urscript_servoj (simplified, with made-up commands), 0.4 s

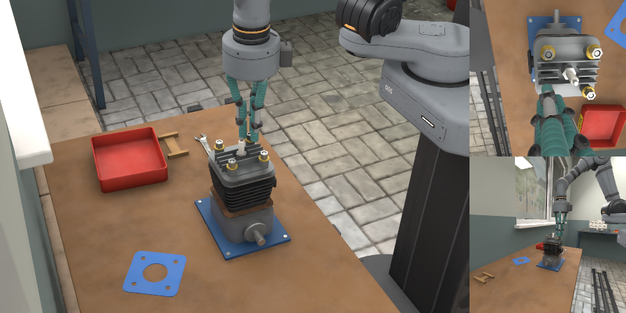R joints 36 -52 15 117 -15 56 -131, 478 -12 196, -1 0 -100, 75 66 0, 12. Torso joints 777. Base. Camera 863 844 852, -30 -74 -61, -92 38 0
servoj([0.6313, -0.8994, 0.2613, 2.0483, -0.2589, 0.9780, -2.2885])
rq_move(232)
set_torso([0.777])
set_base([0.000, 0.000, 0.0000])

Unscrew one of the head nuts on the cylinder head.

servoj([0.6362, -0.9010, 0.2636, 2.0450, -0.2593, 0.9791, -2.3352])
rq_move(254)
